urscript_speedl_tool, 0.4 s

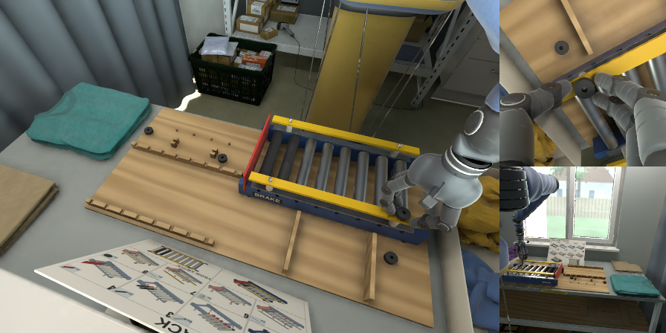R 351 517 250, 0 100 0, -63 0 77, 30, tips 0 -27 177, 15 26 178, -15 25 178. Base. Camera 653, 0 81 59, 100 0 0

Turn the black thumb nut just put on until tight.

speedl(in_tool([-0.003, 0.001, 0.002, 0.00, -0.01, -2.03]), a=5)
rq_move(205)
set_thumb([0.000, 0.000, 0.000])
set_index([0.000, 0.000, 0.000])
set_middle([0.000, 0.000, 0.000])
set_base([0.000, 0.000, 0.000])
